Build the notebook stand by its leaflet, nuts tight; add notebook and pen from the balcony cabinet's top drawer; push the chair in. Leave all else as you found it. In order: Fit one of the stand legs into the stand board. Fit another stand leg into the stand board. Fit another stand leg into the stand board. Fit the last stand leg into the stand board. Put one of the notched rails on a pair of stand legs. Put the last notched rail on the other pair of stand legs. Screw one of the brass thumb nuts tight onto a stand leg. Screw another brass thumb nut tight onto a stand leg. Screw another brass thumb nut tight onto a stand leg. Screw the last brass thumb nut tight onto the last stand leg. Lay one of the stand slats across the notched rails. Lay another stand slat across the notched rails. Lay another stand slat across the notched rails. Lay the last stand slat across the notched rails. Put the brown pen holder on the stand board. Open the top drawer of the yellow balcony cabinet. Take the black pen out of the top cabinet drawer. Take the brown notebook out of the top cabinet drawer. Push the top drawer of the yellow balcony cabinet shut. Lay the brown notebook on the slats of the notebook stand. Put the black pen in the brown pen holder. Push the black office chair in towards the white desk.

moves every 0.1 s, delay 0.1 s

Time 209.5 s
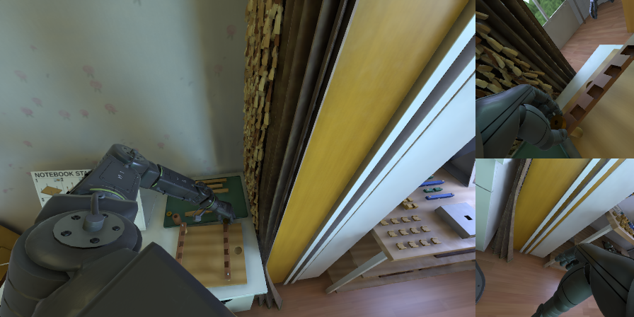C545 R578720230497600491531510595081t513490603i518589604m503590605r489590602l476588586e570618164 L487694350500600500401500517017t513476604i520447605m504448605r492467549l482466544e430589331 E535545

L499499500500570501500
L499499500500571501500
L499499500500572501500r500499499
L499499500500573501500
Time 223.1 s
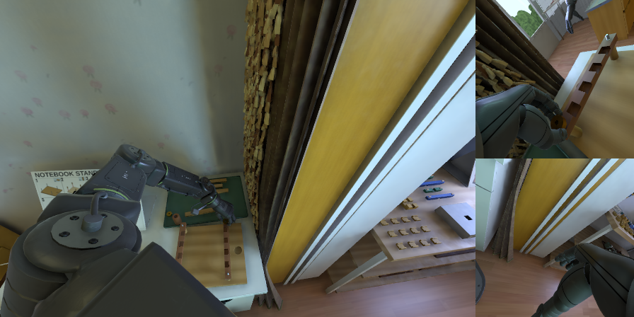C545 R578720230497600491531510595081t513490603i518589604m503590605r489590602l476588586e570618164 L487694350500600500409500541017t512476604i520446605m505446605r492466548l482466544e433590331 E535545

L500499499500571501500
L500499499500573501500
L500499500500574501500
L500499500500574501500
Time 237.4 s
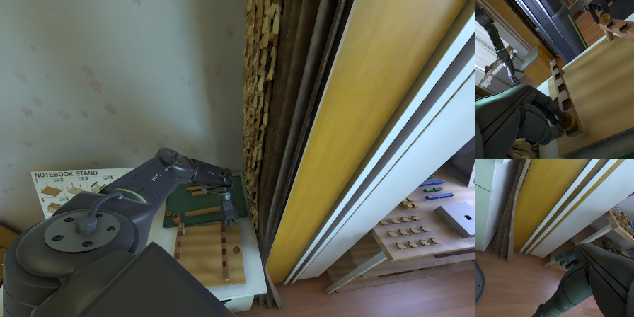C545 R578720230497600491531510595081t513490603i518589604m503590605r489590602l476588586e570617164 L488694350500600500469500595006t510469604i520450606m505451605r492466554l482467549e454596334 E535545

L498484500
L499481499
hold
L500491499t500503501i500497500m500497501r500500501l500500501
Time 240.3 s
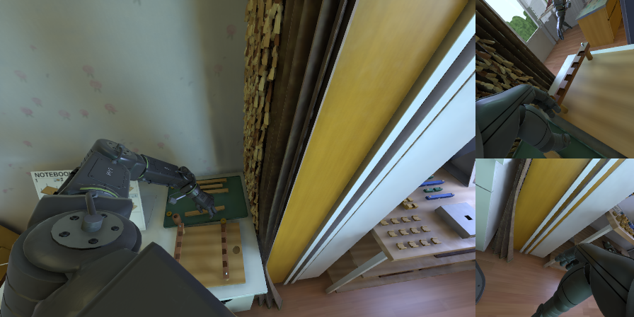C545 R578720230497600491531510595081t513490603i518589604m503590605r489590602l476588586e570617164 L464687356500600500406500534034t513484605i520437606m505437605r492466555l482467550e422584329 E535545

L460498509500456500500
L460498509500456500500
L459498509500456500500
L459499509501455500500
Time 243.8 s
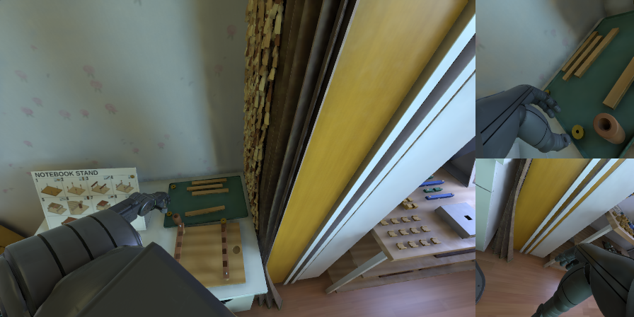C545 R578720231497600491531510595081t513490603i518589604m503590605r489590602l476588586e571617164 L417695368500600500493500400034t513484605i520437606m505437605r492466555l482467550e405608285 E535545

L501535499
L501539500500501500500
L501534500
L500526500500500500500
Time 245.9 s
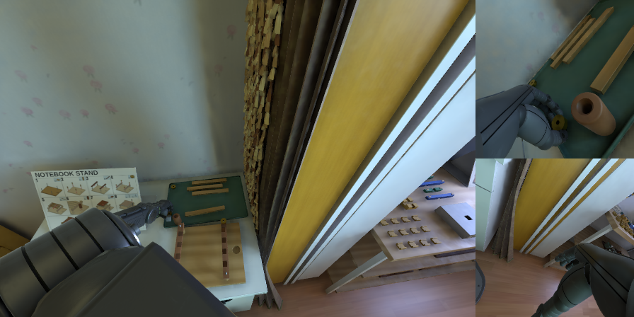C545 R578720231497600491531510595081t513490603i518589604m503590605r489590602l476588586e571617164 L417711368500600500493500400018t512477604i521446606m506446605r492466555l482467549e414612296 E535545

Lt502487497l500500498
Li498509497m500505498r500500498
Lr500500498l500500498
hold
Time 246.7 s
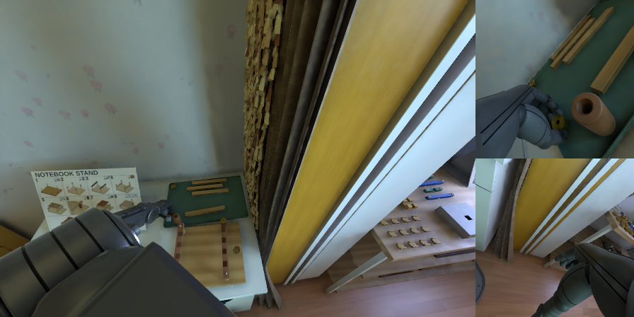C545 R578720231497600491531510595081t513490603i518589604m503590605r489590602l476588586e571617164 L417711368500600500493500400017t512476605i521446606m505447605r492466550l482466545e414612296 E535545

L501466500
L499456500r500499498l500499499
L499450499t503485496i498509497m500505498
L501447498t503483495i498510497m500506498
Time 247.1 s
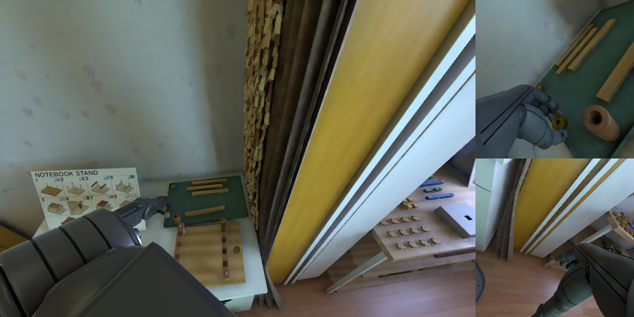C545 R578720231497600491531510595081t513490603i518589604m503590605r489590602l476588586e571617164 L417702368500600500493500400017t512476605i521446606m505447605r492466548l482465543e409611289 E535545

L512454488500498500500t503482495i498511497r500499499
L528467472500495500500
L542482457500491500500
L549493447500488500500i498512496m500506497r499499500
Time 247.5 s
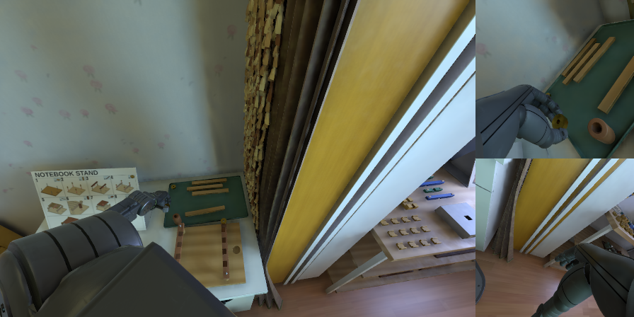C545 R579720230497600491531510595081t513490603i518589604m503590605r489590602l476588586e571617164 L422689363500600499496499400017t513476605i520446606m505447605r492465547l482465543e403608279 E535545

L548499448500488500500
L542502455500490500500
L531503468500493500500
L519503482
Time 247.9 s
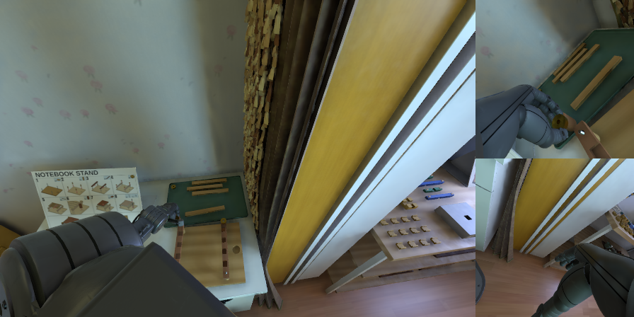C545 R578720231497600491531510595081t513490603i518589604m503590605r489590602l476588586e570618165 L436688349500600500507500400017t513476605i520446606m505447604r491464547l482465543e412618261 E535545

L509502492500498500500t501484495i498511497m500505499
Lt500487496i499509497m500503499
hold
hold
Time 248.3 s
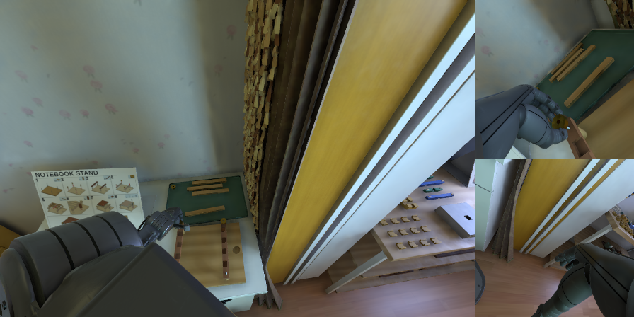C545 R578720231497600491531510595081t513490603i518589604m503590605r489590602l476588586e571618164 L439689345500600500510500401017t512476605i521446606m505447605r491464547l482465543e417620255 E535545

hold
L499501499501500497500
L498503499502499496500
L498506498502499496500t503487496
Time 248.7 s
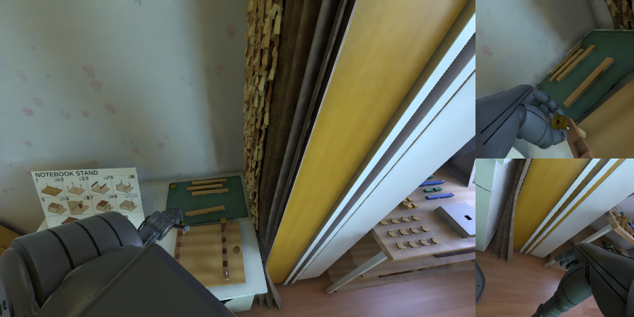C545 R578720231497600491531510595081t513490603i518589604m503590605r489590602l476588586e571618165 L439689345501600500510500401017t511476605i521447606m506446605r491464547l482465543e417620255 E535545

L499508499
L499510499
L500509500
L500507500
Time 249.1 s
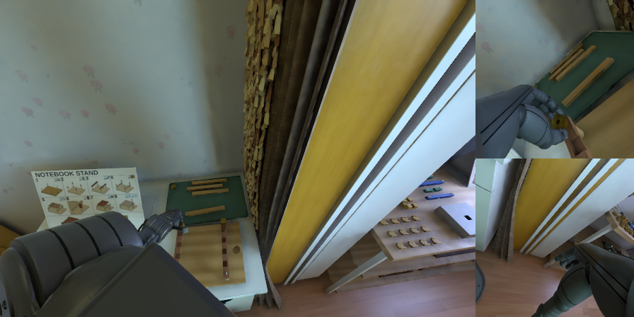C545 R578720231497600491531510595081t513490603i518589604m503590605r489590602l476588586e571618165 L439691345504600502511501401017t512476604i521446606m505446605r491464547l482465543e417620255 E535545

Lt502486496i498510497m499505498
Lt503484496i497511497m499506498
Lt503483495i497512497m500507498
Lm500507497
Lt504483495i498512496
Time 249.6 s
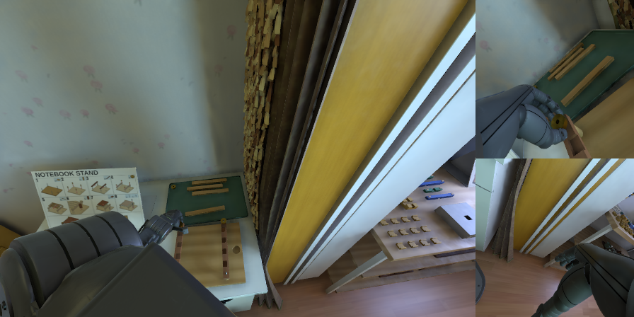C545 R578720231497600491531510595081t513490603i518589604m503590605r489590602l476588586e571618165 L439693345504600502511501401017t512475604i520446606m505446605r491464547l482465543e418621255 E535545

L500501499500502500500
L500501499500511500500
L501500500500522500500
L501500500500531500500
L500500500499534500500
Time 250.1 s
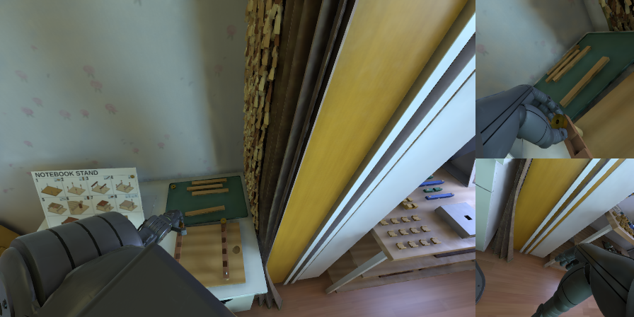C545 R578720231497600491531510595081t513490603i518589604m503590605r489590602l476588586e571618165 L438693345504600502502502400017t512475605i520446606m505447604r491464547l482465543e414618257 E535545

L500500500499533499500t502488497i499510497m500504499
L500500500499531499500
L501500499500527500500
L500500499500524500500
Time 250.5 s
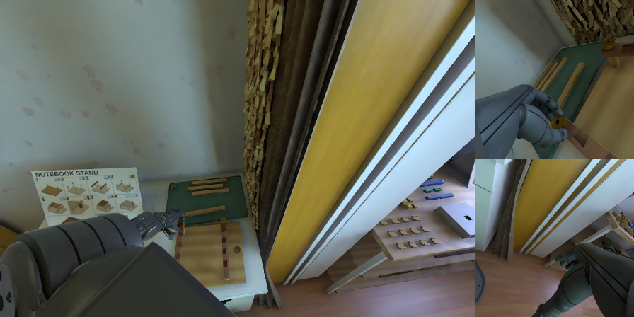C545 R579720231497600491531510595081t513490603i518589604m503590605r489590602l476588586e571618164 L439693345504600500467501406017t512476605i520446606m505447605r491464547l482465543e400605271 E535545

L500500499500521500500t503486496i498510497
L500500499499519500500t503484495i498511497m500505498
L500500499499518500500t504482494i498512496m500506497
L501500499499517500500
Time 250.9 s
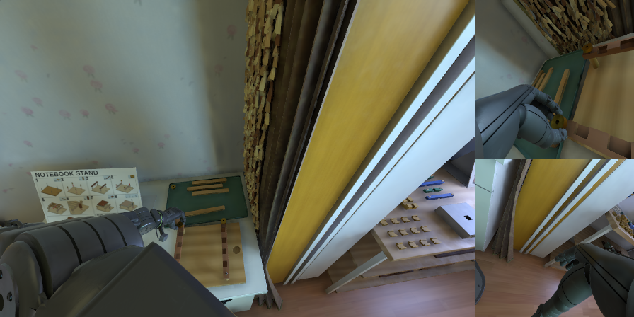C545 R578720231497600491531510595081t513490603i518589604m503590605r489590602l476588586e571618164 L439693345504600499445502417017t512476605i520446606m505447605r491464547l482465543e395594286 E535545

L500500499500515500500t503483495m500506498
L501500499500515500500
L501500499500515500500
L501500499500516500500
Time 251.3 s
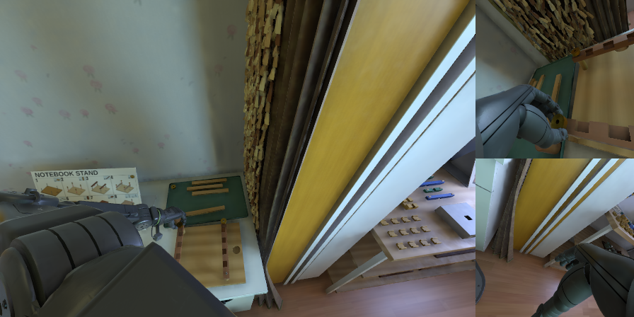C545 R578720230497600491531510595081t513490603i518589604m503590605r489590602l476588586e571617164 L439693345504600498431502427016t512476605i520446606m505447604r491464547l482465543e396587298 E535545

L500500499500518500500
L500500499500520500500
L500500499500523500500
L501500499500526500500
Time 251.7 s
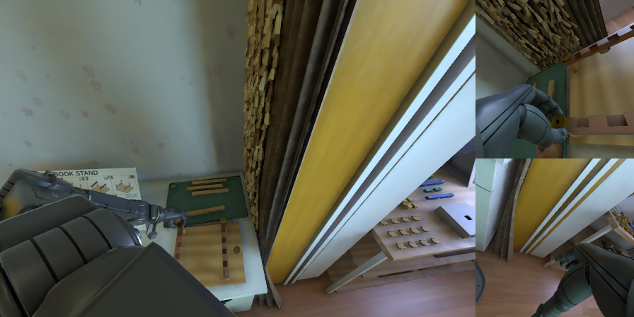C545 R578720231497600491531510595081t513490603i518589604m503590605r489590602l476588586e571617164 L438693345504600498419502441016t513476605i521446606m505447604r491464547l482465543e399583307 E535545

L501500499499531500500
L501500499499535501500t502486496i498511497m500504499
L500500499499539501500t502484495i498512496m500505498
L500500499500542501500t502483494
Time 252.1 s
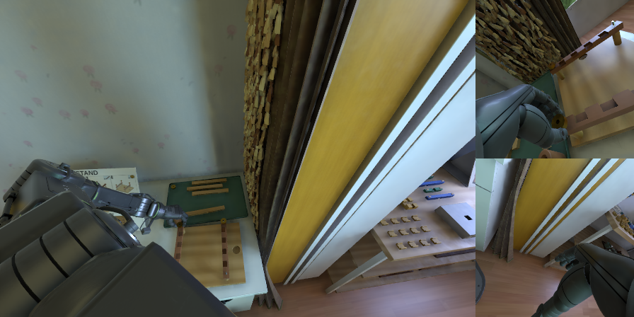C545 R578720231497600491531510595081t513490603i518589604m503590605r489590602l476588586e571617164 L439693345503600497405502469016t513476605i521446606m505447605r491464547l482465543e403583312 E535545

L500500499500546501500
L500500499500550501500
L500500499500555501500
L500500499500558501500
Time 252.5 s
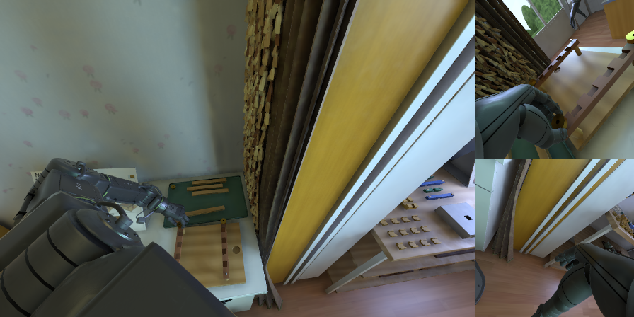C545 R578720230497600491531510595081t513490603i518589604m503590605r489590602l476588586e571617164 L439693345501600496401502516016t513476604i521446606m505447605r491464547l482465543e408587316 E535545

L500500499500561501500
L500500499500563501500
L500500499500564501500
L500500499500566501500
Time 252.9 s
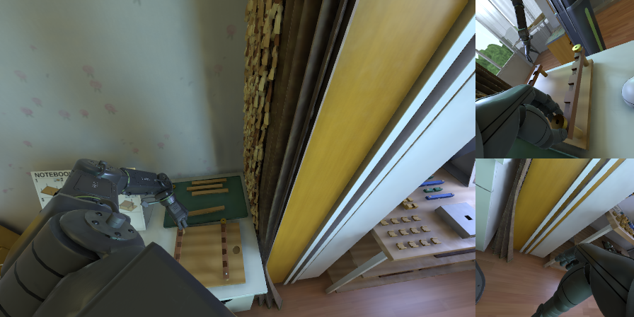C545 R578720230497600491531510595081t513490603i518589604m503590605r489590602l476588586e570617164 L439693345499600497431501572016t512476604i521447606m505447604r491464547l482465543e417592321 E535545

L500500499500569501500
L500500499500572501500e523497516
L500500499500575501500
L500500500500574501500e516488515
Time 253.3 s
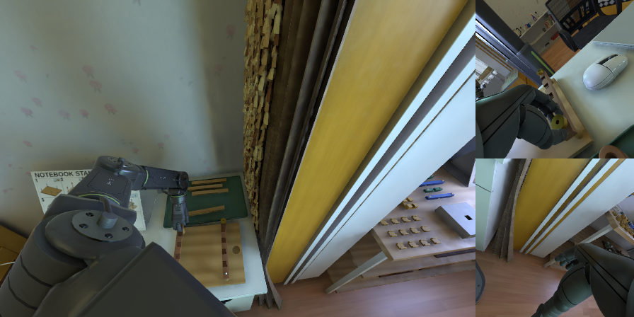C545 R578720230497600491531510595081t513490603i518589604m503590605r489590602l476588586e570617164 L439693345497600499497501600016t512476604i521447606m505447604r491464547l482465543e425593326 E535545

L500500500500565500500
L500500500500552500500e509489510
L500500500500533500500
hold
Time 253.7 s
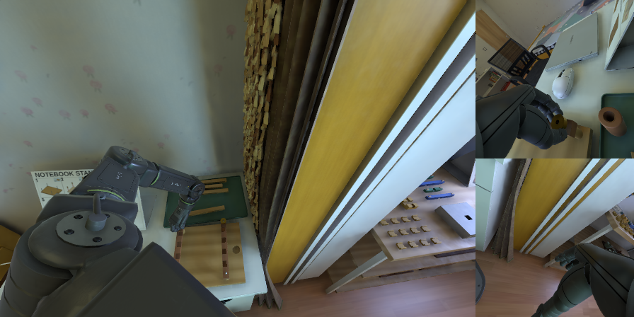C545 R578720231497600491531510595081t513490603i518589604m503590605r489590602l476588586e570617164 L439693345496600502565501576016t512476604i521446606m505447604r491464547l482465543e429590330 E535545

hold
hold
hold
L500500500500497500500t502487497i498509498m500504499
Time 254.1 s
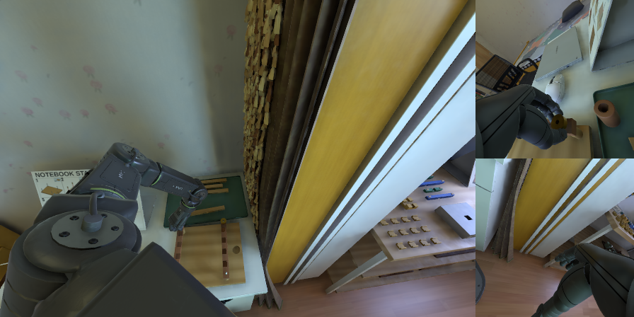C545 R578720231497600491531510595081t513490603i518589604m503590605r489590602l476588586e570618164 L439693345497600502576501565016t512476604i521446606m505447604r491464547l482465543e430589331 E535545

L500500500500493500500t501496499i499503499m500501499
L500500500500484500500t500501500i500499500m500499500
L500500500500472500500t500501500m500499500
L500500500500454500500t500502500i500498500m500499500
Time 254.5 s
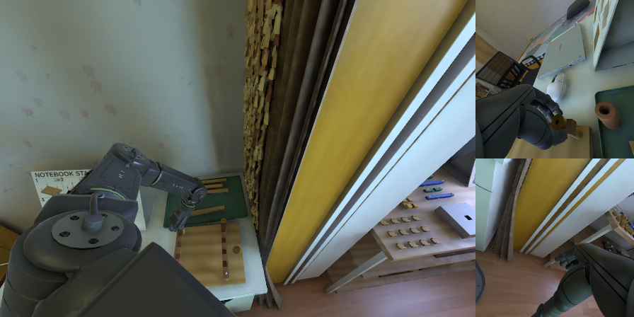C545 R578720231497600491531510595081t513490603i518589604m503590605r489590602l476588586e570617164 L439693345496600502570502571019t511477604i521445606m505445605r491464547l482465543e430589331 E535545

L500500500500438500500t501502500i500498500m500498500
L500500500501428499500t501505500i500493500m500495500r500501501l500501501
L500500500501423499500i500494499m500493500r500500503l500500502
L500499500501421499500m500496500r500502505l500501503
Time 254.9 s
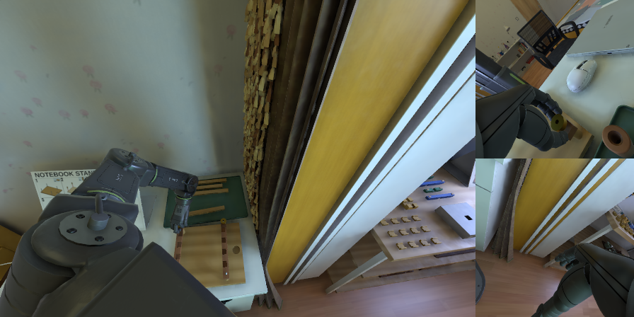C545 R578720230497600491531510595081t513490603i518589604m503590605r489590602l476588586e570617164 L439693345496600499515501599027t512480604i521440606m505441605r491464548l481465543e429591329 E535545

L499499500500420499500i499499499r500501503l501502505
L499499500500420499500r501502503
L499498501500420499500m501500500r501501503l500500502
L498498501500422500500l500500502
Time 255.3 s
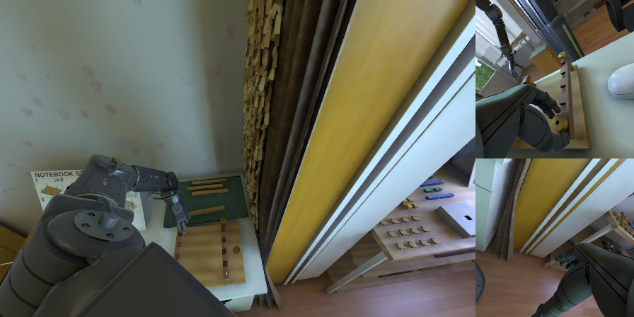C545 R578720230497600491531510595081t513490603i518589604m503590605r489590602l476588586e571617164 L439693345498600497435501576032t512483604i520438605m505438605r492466552l482467548e421592324 E535545

L498498501500424500500r500500502
L498498500500429499500r499500502
L498498500500436499500
L498498499500448500500
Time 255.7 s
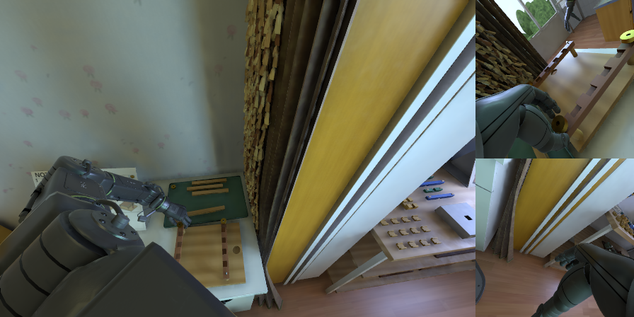C545 R578720230497600491531510595081t513490603i518589604m503590605r489590602l476588586e571617164 L440693345501600496400501507032t512483604i520438605m506438605r492467555l482467550e409587317 E535545

L498499499500462500500
L499499498500476500500
L499500498500488500500
hold
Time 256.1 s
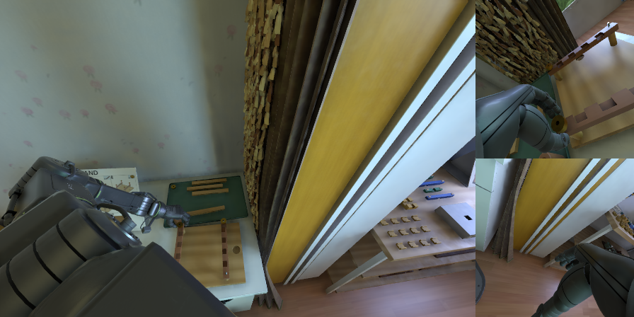C545 R578720231497600491531510595081t513490603i518589604m503590605r489590602l476588586e571618164 L439693345503600497406501466032t512483604i520438605m506438605r491467556l482467550e404583313 E535545

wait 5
L500499499
hold
hold
L500499499502501502500t500495500i500504500m500505500
L500498498503502503500i500510500m500510500
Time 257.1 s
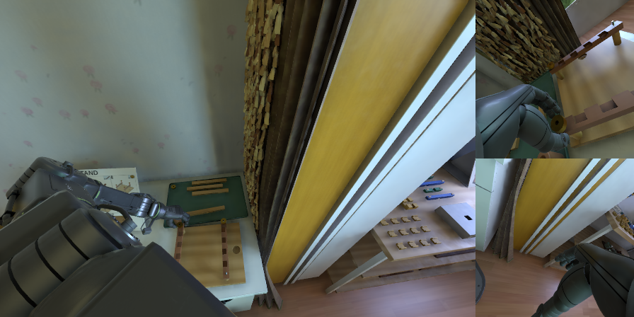C545 R578720230497600491531510595081t513490603i518589604m503590605r489590602l476588586e571618164 L439693345503600497407501464032t512483604i520438605m506438605r491467556l482467550e403583313 E535545

L500499498503503503500m500505500
L500499499502504501500t500496500i500504500m500505500
L499499499501504501500t500496500i500498500m499500500
L499499499501506500500t501500500i500501500
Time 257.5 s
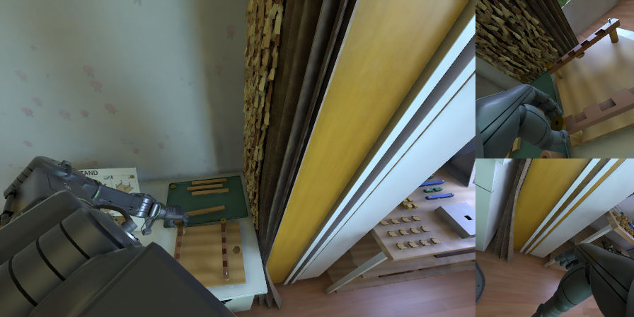C545 R578720230497600491531510595081t513490603i518589604m503590605r489590602l476588586e571618164 L439693345500600499406500467021t512478604i520445605m506444605r491467556l482467550e403582312 E535545

L500499499501515500500t501495498i499505499m500504498r500499499
L500499500500525500500t501490497i499509498m500507497r500500497l501500498
L500500500500534500500t501488496i499507498
L500499499500540500500t500488497m500506498
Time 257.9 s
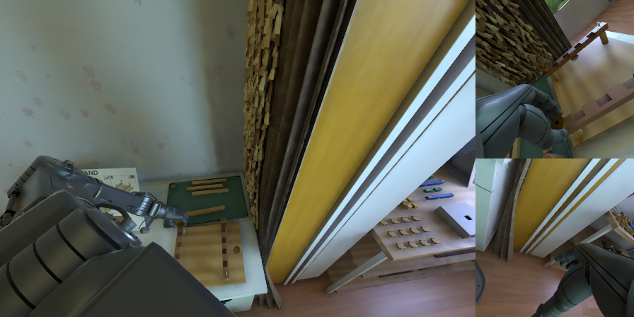C545 R578720231497600491531510595081t513490603i518589604m503590605r489590602l476588586e571618164 L439693345500600500402500479018t513476604i520446605m505445605r491466555l482467550e404583314 E535545

L500499499500544500500t499487496i499507498m500506498r500500498l501500498
L500499499500549501500t499485496i499508498m500507498r500500498e522511517
L500499499500553501500t499484495m500508497r500500498l500500498
L500499499500556501500r500500498l500500498
